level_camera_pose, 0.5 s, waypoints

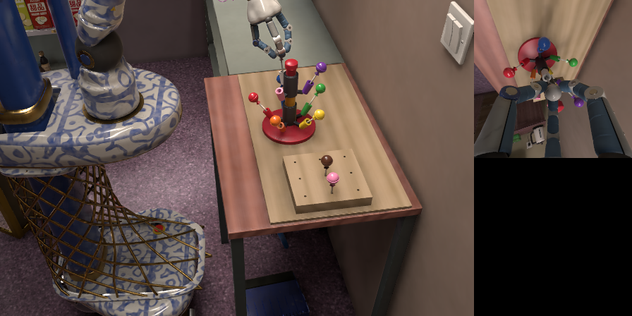R 84 702 1142, 37 87 -32, 85 -46 -26, 22, tips 0 -19 146, 17 10 146, -16 10 146. Base. Camera 916, -3 69 73, 100 4 0
R521675535537587468585454474022t500500500i500500500m500500500 B500500500

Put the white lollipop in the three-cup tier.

R521676535537587468585454474032t500494500i504503500m495503500
